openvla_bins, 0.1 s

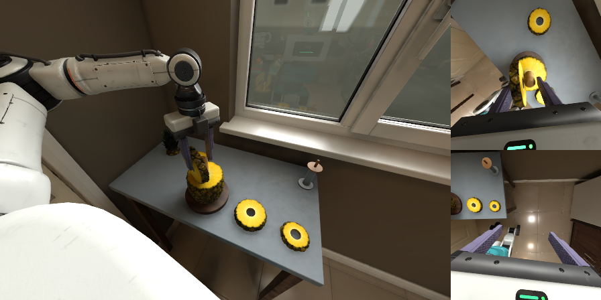R 417 56 104, 0 76 64, 84 35 -41, 128. L -79 32 468, 0 77 64, 78 -40 47, 60. Base. Head 33 40. Camera 523, 0 -77 -64

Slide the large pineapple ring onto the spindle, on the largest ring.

128 128 128 128 128 128 255 127 124 124 128 128 128 120 128 128 128 128 128
